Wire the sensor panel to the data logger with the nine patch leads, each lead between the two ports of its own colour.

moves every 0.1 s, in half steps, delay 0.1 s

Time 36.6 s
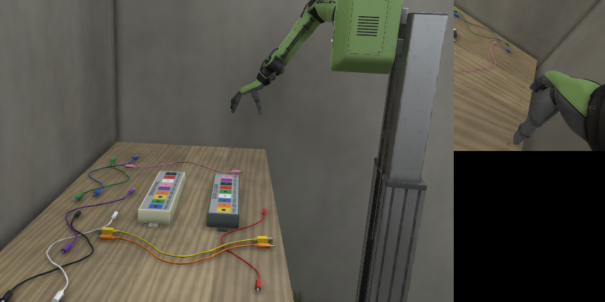C517 R523593723500600500401500515096t515488623i521606624m504606625r487607622e591486724

hold
Rm500498500
Ri498500500m500481499r500489501
Ri496500500m500456485r500458494
Ri495500500m502445462r502437467
Rm502460456r503450448
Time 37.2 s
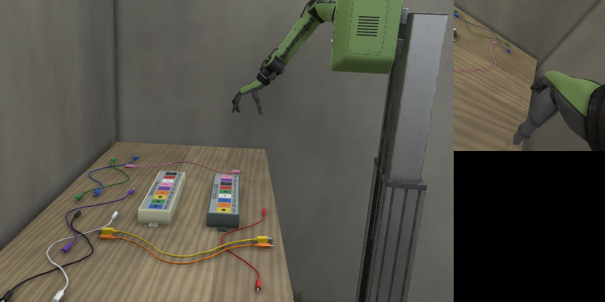C517 R523593723500600500401500515086t515488623i518605624m504572617r487576620e591486724

Ri498500500r502479458
Rr501496480
Rm500499494r500499493
Rm500500495r500500495
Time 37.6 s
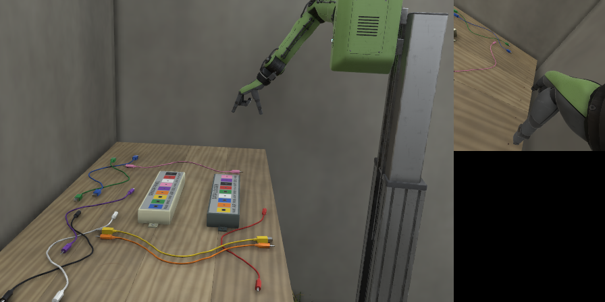C517 R523593723500600500401500515072t515488623i515605624m506543579r490540571e591486724

R500494500r500501496
R500480500e500480500
R500464500e500466500
R500452498e502458500
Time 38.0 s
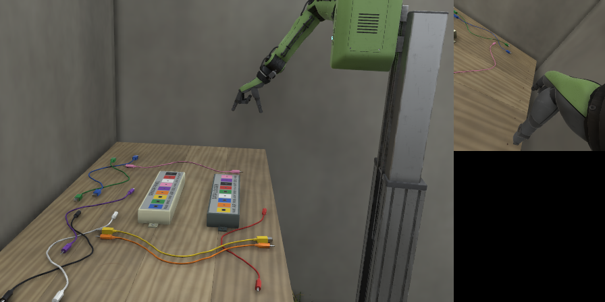C517 R523590723500600500401500515072t515488623i515605624m506544574r490540566e591484724

R502452498e504456500
R502460498e500458500
R502474500e498472500
hold
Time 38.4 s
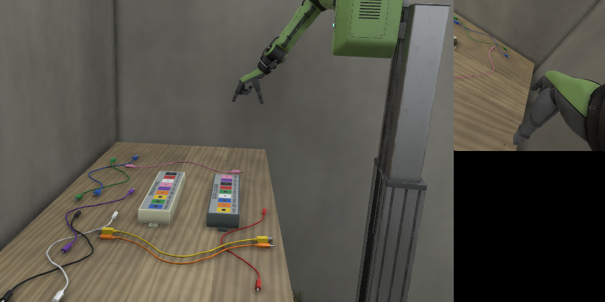C517 R523580723500600500401500515072t515488623i515606624m506544574r490540566e591475724

hold
hold
hold
R502496504492510508500t500503501i500497501
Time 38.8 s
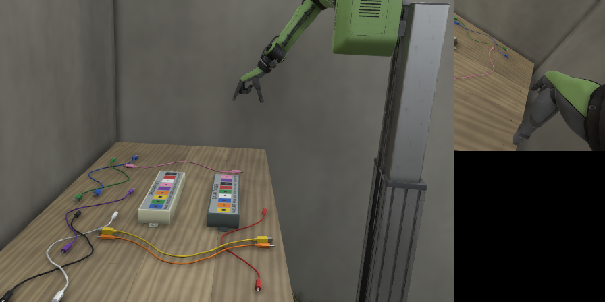C517 R523580723500600500401500515072t515488623i515606624m506544574r490540566e591473724

R504496508480520518500t500511501i500489501
R508498508470526526500t500511501i500489501
R506502502466530530500t500511500i500488497
R502504496478528524500t500509496i500487488
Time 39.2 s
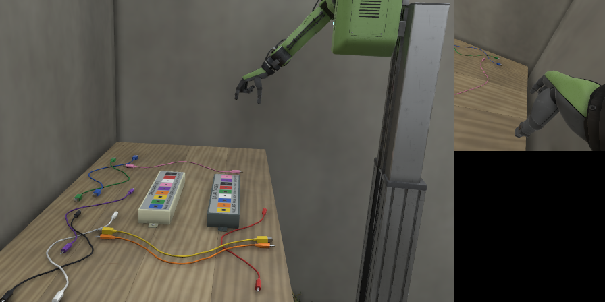C517 R523580724484598485406490531055t515498624i516594625m506544574r490540566e603482724

R500508492494522512500t500511490i500486483
R504510492512520500500t501512483i501489486
R518514496524520492500t500510486i501490494
R554536502526518480500t500511492i501490499
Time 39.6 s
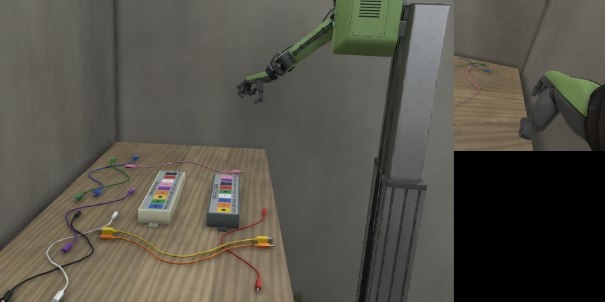C517 R524581723475596488413483547032t516513612i516576608m506544574r490540566e614494722

R588558507522518474500t501510497i501495500
R592558511516528480500t501505499i500500499
R578548511512542488500t501505498i501494497m500500499r500500499
R558536506508552494500t500498500i500498500m501500500r500500499
